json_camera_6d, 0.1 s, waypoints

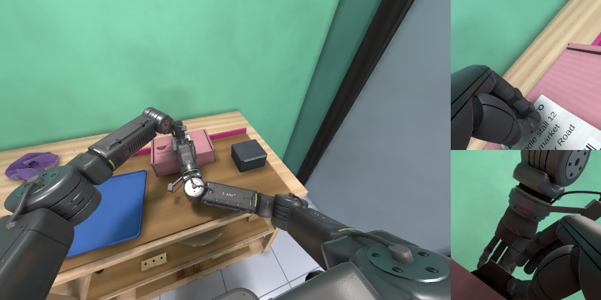R -175 -11 618, -31 -31 90, -13 -92 -36, 14, tips 13 26 104, 17 53 105, 4 53 105, -11 53 102, -23 55 92. L -195 -57 693, 8 64 76, -1 76 -65, 0, tips 12 -38 103, 18 -44 106, 3 -42 104, -10 -42 102, -23 -44 92. Base. Camera 525, 0 -74 -67
{"right": {"position": [-0.175, -0.011, 0.618], "rotation": [-0.944, 0.225, -0.244, -0.128, -0.925, -0.359], "gripper": 0.014, "thumb": [0.013, 0.026, 0.104], "index": [0.017, 0.053, 0.105], "middle": [0.004, 0.053, 0.105], "ring": [-0.011, 0.053, 0.102], "little": [-0.023, 0.055, 0.092]}, "left": {"position": [-0.195, -0.057, 0.693], "rotation": [0.997, -0.041, -0.067, -0.012, 0.764, -0.645], "gripper": 0.000, "thumb": [0.012, -0.038, 0.103], "index": [0.018, -0.044, 0.106], "middle": [0.003, -0.042, 0.104], "ring": [-0.010, -0.042, 0.102], "little": [-0.023, -0.044, 0.092]}, "base": [0.000, 0.000, 0.000]}

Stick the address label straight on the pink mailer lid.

{"right": {"position": [-0.173, -0.008, 0.615], "rotation": [-0.942, 0.222, -0.253, -0.123, -0.927, -0.355], "gripper": 0.014, "thumb": [0.013, 0.025, 0.104], "index": [0.017, 0.053, 0.105], "middle": [0.004, 0.052, 0.105], "ring": [-0.011, 0.053, 0.102], "little": [-0.023, 0.054, 0.092]}, "left": {"position": [-0.194, -0.052, 0.697], "rotation": [0.997, -0.043, -0.068, -0.011, 0.760, -0.650], "gripper": 0.000, "thumb": [0.013, -0.043, 0.101], "index": [0.018, -0.040, 0.104], "middle": [0.004, -0.040, 0.104], "ring": [-0.010, -0.042, 0.102], "little": [-0.023, -0.046, 0.092]}, "base": [0.000, 0.000, 0.000]}
